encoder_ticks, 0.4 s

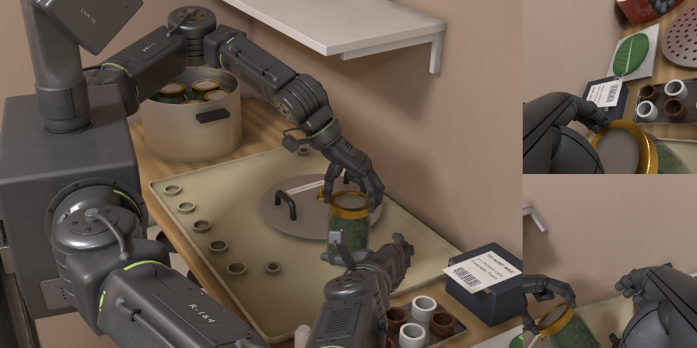R joints 92 70 -114 129 148 5 8, 443 -82 223, -8 94 -34, 100 9 -1, 81, tips 12 -20 98, 17 98 99, 3 99 100, -11 99 97, -24 96 79. L joints 103 49 -107 118 70 -50 43, 499 100 187, -1 -1 -100, -82 58 1, 67, tips 13 1 105, 19 -79 106, 5 -79 106, -9 -36 47, -18 -35 42. Torso joints 794. Base. Camera 93 -882 832, 21 85 -49, 97 -26 -3
3099,2840,746,3517,3730,2108,2137,81,12,-20,98,17,98,99,3,99,100,-11,99,97,-24,96,79,3216,2602,834,3391,2843,1480,2542,67,13,1,105,19,-79,106,5,-79,106,-9,-36,47,-18,-35,42,794,0,0,2048

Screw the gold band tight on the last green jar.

3038,2799,699,3626,3708,2384,2129,81,13,-20,98,18,98,99,3,99,100,-11,100,96,-24,96,79,3331,2425,895,3515,2824,1227,3009,53,14,-38,100,17,-58,105,5,-59,102,-9,-36,47,-18,-35,42,793,0,0,2048
